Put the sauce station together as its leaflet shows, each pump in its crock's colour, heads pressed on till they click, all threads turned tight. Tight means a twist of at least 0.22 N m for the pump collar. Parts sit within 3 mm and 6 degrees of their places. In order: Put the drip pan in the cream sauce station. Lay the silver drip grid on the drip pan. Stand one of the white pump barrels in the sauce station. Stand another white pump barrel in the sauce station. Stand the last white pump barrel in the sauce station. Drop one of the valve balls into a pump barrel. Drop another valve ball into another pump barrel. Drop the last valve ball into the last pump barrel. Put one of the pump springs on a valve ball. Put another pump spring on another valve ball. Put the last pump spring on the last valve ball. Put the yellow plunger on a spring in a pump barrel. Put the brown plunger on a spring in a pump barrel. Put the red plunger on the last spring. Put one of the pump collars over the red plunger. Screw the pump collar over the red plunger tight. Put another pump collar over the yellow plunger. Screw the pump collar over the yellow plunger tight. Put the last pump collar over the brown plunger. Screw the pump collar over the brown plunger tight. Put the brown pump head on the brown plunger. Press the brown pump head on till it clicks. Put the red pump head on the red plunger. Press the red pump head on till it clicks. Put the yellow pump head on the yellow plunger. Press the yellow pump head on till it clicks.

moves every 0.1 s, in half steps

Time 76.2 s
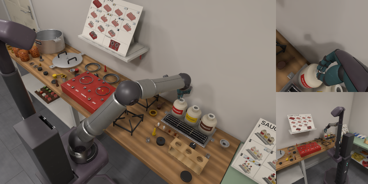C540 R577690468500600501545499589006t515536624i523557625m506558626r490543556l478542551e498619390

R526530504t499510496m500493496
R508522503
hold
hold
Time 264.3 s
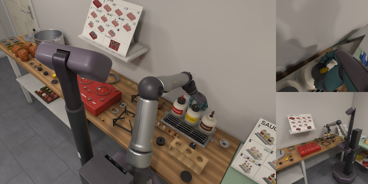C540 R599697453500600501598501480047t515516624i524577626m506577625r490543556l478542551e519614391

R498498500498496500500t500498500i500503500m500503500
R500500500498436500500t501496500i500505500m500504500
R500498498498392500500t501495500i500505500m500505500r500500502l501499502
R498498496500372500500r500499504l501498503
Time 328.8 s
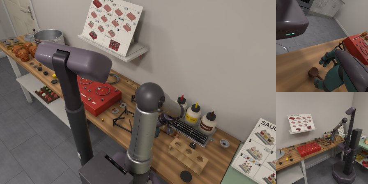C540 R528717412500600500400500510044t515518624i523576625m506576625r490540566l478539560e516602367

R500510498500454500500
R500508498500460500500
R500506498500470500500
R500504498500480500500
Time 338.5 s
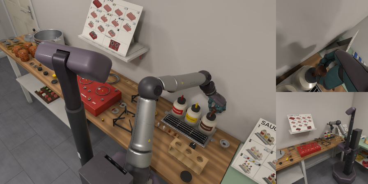C540 R619685437502600499596498471020t514529624i524564625m506563625r490543556l478542551e519615394

R498516498
hold
R498514498
R498506498500500500500
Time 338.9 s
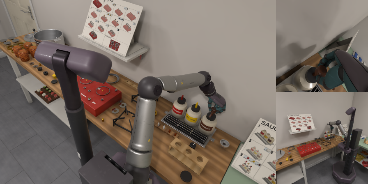C540 R619685437502600500596498471020t514529624i524563625m506563625r490543556l478542551e518615394

R498500498t503516496i499491498m500493498
R498498498t501505499i499497499m500498499
Rt500499500i500501500m500501500
Rt500497500i500503500m500503500
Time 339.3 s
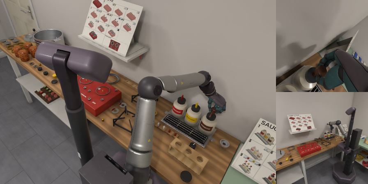C540 R619685437502600499596498471023t514527624i524565625m506565625r490543556l478542551e518615394

Rt500495500i500505500m500505500
Rt501490500i500510500m500510500r500498504l500499504
R500494496t501493500m500510500l500499503
R500480496502500502500i500505500m500506500r500498507l501498506
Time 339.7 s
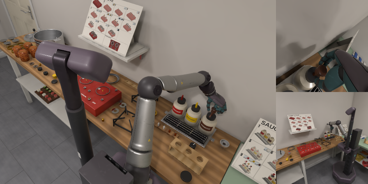C540 R618685437502600499596498471041t515519624i524575625m506575625r490541559l478541554e518615394

R500462496502500504500m500501500r500500504l500500503
R500456496r500500504l500500503
R500458496r500500502l500500502
R500472498r500500502
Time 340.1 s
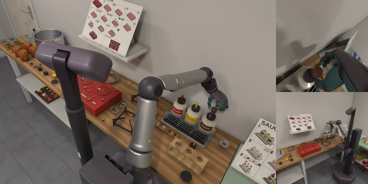C540 R618679437500600500596500471041t515519624i524575625m506575625r490541564l478540558e519614392

R500484498t500504500i500495500m500496500r500499502l501499502
Rr500499502
Ri500495500m500495500
Rt500503500i500495500m500496500
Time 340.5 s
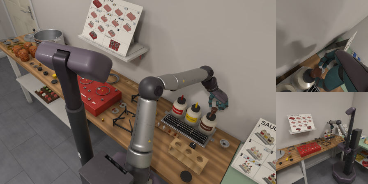C540 R618678437500600500596500471034t515522624i524570625m506571625r490540566l479539559e519614391

Ri500495500m500496500
Rt500503500i500495500m500496500
Rt500503500i500495500m500496500
Rt500503500i500495500m500496500
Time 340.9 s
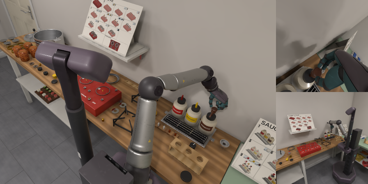C540 R618678437500600500596500471024t515525624i524563625m506565625r490540566l479539559e519614391

Rt500503500i500495500m500496500
Rt500503500i500495500m500496500
Rt500503500i500495500m500495500
R500498496t500504500m500495500
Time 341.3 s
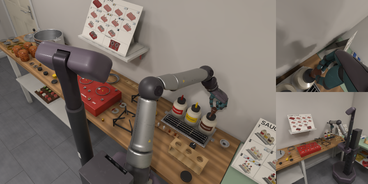C540 R618678437500600500596500471015t515529624i524557626m506560625r490540566l479539559e519614391

Rt500498500m500495500
Rt500502500i499498500m500499500
Rt501510498i499495498m500496498r500501498l500500499
Rt500505500i500499500m500499500r500501500l500500501
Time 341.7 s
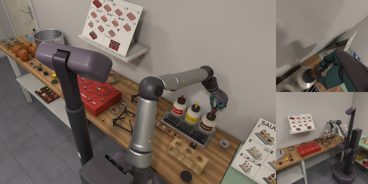C540 R618678437500600500596500471006t516534623i523553625m506556624r490540565l479539559e519614391

Rt500504500i500501500
Rt499501501r500500501l500500501
Rt499503501
R500502498t500502499i500499499m500498499
R498504498t501511496i499494498m500494497r500500498l501500498
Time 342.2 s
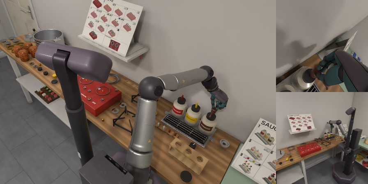C540 R618678437500600500596500471005t515536624i523556625m506556625r490541566l478539560e519614391

R498510498t500501500i500501500m500500501r500499500l501500500
R498514498m500502501
R500520498500502500500i501503501r500500501l500500501
R500526498500506500500
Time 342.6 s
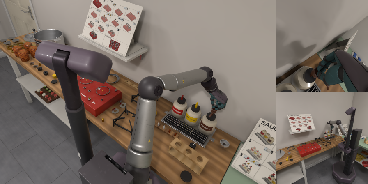C540 R618679437501600500596500471000t515539624i523554624m506555625r490540566l479539560e519614392

R500538498500510502500t500498501i501502501
R500548498500514502500
R498550496i501504502m500503502
R498544496498508502500i501505502
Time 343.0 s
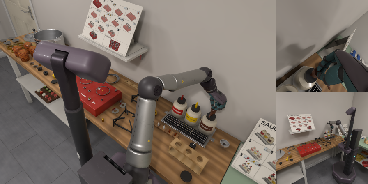C540 R618680437501600502594499466000t515538624i523553624m506554624r490540566l479539560e519615394

R500534496m500504503
R500516498496504504500i501506503
R500500498t501498501i501507503
R500486498m501504503
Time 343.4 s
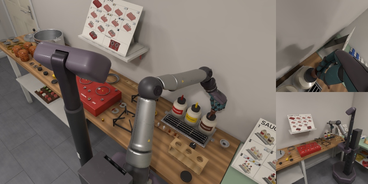C540 R618680437500600501593500464000t515540624i523554625m506555625r490540566l479539560e519616394

R500480496i502507502
R500482496500500500500
Rt500501500i500498499m500500499
Ri499496498m499498498
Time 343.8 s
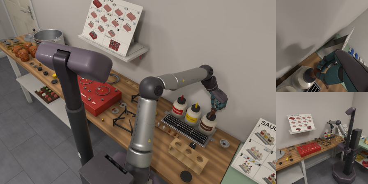C540 R618678437500600500593500464008t515537625i525560627m507558627r490540566l479539560e519615393

Rt500501499
hold
hold
R490490495t500488500i500511500m500511500
R474482494500502500500t500479500i500520500m500520500
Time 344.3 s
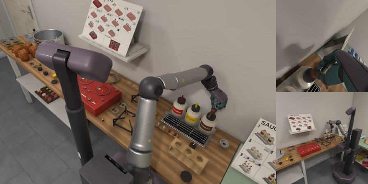C540 R618678437500600500593500464007t515536624i524558625m506558625r490540566l479539560e519615393

R440482492500504500500
R406490492500506500500t499503500i500498500m500496500
R378500490500506500500t500509500i500495500m500494500
R364506489500506500500t500497500i500503500m500503500
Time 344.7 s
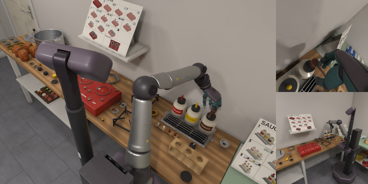C540 R606676436500600500592500462026t515527625i524567626m506567626r490540566l479539560e511611388

R359512487500508500500
R357514487500508502500
R357516487500508502500
R357516487500508502500
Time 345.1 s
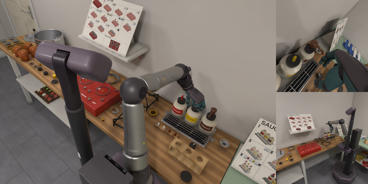C540 R584678435500600501591500458044t515518624i524576625m506576626r490540566l479539560e501606378

R357518487500508500500
R357520487500508500500
R357520487498508502500
R357520487498508502500
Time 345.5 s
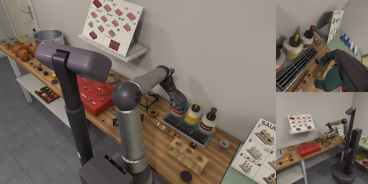C540 R561681433501600501589500454044t515517624i524576625m506576626r490540566l479539560e496603367

R357520487498508502500
R357522487500508502500
R357522487500508500500e478498474
R357524487500508502500e473502482
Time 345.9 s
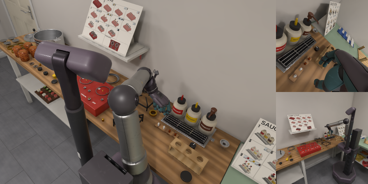C540 R541684431500600500587500451044t515517624i524576625m506576626r490540566l479539560e494602361

R359524487500508500500
R367526487500508502500
R387524489
R410522492500504502500
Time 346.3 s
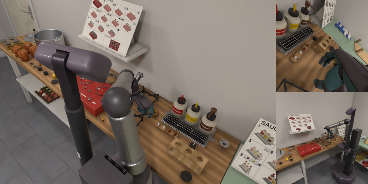C540 R517688430500600501585500447044t515517624i524576625m506576626r490540566l479539560e489603360

R444516494
hold
hold
hold
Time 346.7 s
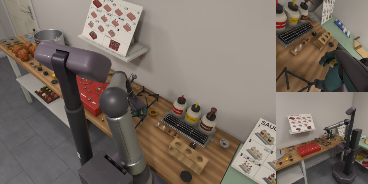C540 R510690429500600501584500446044t515517624i524576625m506576626r490540566l479539560e487603360

hold
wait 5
B500501500
B500506500
B499513500
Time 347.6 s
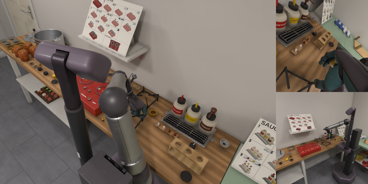C540 R509690430500600501584501446044t515517624i524576625m506576626r490540566l479539560e486603361

B498520500
B498527500
B498533500
B497539500
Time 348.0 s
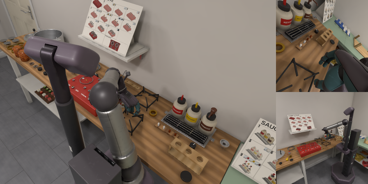C540 R499690437500600501584501446044t515517624i524576625m506576626r490540566l479539560e478603367

B496545500
B496550500
B496555500
B496559500
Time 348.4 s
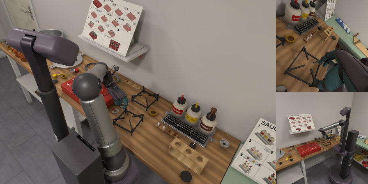C540 R484690447500600501584501446044t515517624i524576625m506576626r490540566l479539560e461603379

B496563500
B495567500
B495570499
B495571499
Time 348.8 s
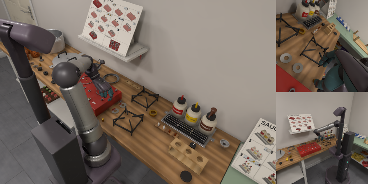C540 R458690466500600500584500446044t515517624i524576625m506576626r490540566l479539560e438603395

B495572500
B494573500
R502498498 B494574500
B494574500
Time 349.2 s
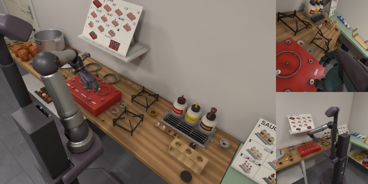C540 R433690483500600500584500446044t515517624i524576625m506576626r490540566l479539560e413603413

B495573500
B495571500
B495568500
B495565500
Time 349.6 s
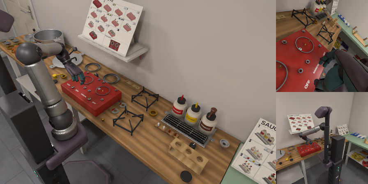C540 R409690501500600500584500446044t515517624i524576625m506576626r490540566l479539560e389603430

B496561500
B496557500
B496553500
B496548499
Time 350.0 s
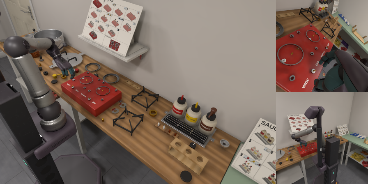C540 R390690514500600500584500446044t515517624i524576625m506576626r490540566l479539560e369603444

B497542500
B498536500
B498530500
B498524500
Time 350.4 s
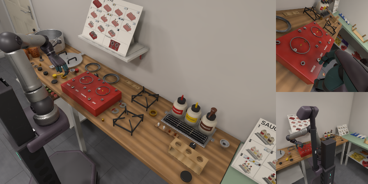C540 R378690523500600500584500446044t515517624i524576625m506576626r490540566l479539560e356603454

B498517500
B499510500
hold
hold
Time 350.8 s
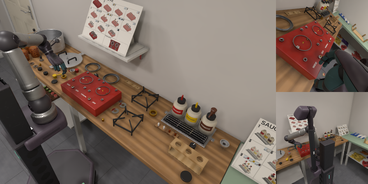C540 R375690525500600500584500446044t515517624i524576625m506576626r490540566l479539560e352603456

hold
hold
hold
hold
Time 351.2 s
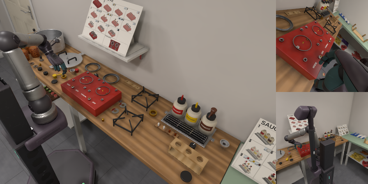C540 R375690525500600500584500446044t515517624i524576625m506576626r490540566l479539560e352603456

hold
R503500516
R505504538500502500500
R507516573500504500500
R510530599500506500500
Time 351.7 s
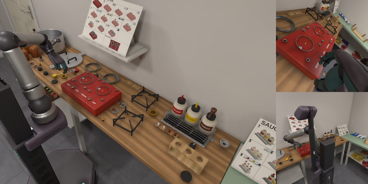C540 R375691530500600500583500445044t515517624i524576625m506576626r490540566l479539560e349605461

R510544615500508500500
R512552621500508500500
R512558621500508500500
R514560621502508500500
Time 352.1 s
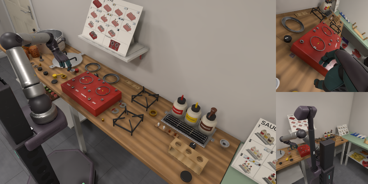C540 R377698549500600500581500441044t515517624i524576625m506576626r490540566l479539560e341616481

R512564619502508500500
R512564619502508502500
R510568615502506502500
R511566607502506500500
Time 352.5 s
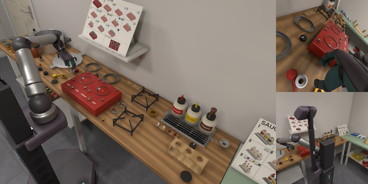C540 R378709568500600500578500438044t515517624i524576625m506576626r490540566l479539560e341631499

R508562587502506500500
R506552563
R504534536
hold
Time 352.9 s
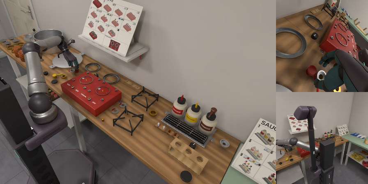C540 R380717579500600500577500436044t515517624i524576625m506576626r490540566l479539560e345644510

hold
R500500498
R500500498500500500500
hold
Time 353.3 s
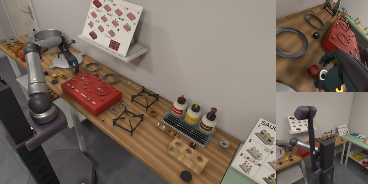C540 R380718581500600500576500436044t515517624i524576625m506576626r490540566l479539560e345645511

hold
R508502501
R516506501500502500500
R518512503
